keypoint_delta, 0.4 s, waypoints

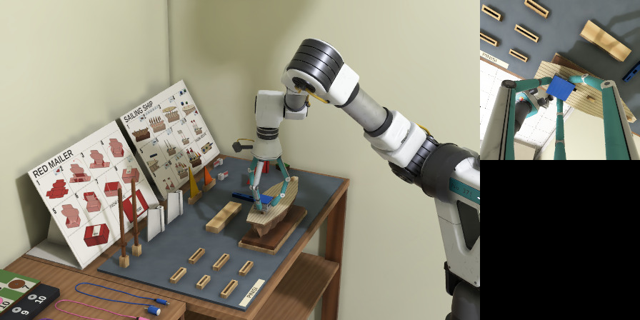R 75 975 1875, -3 100 1, 42 1 91, 41, tips 0 -25 198, 24 13 199, -24 13 199. Base. Camera 1118, 0 41 91, 100 -1 0

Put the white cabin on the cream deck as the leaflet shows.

R501511500505500514494500487t500506499i486495497m513495497 B500500500
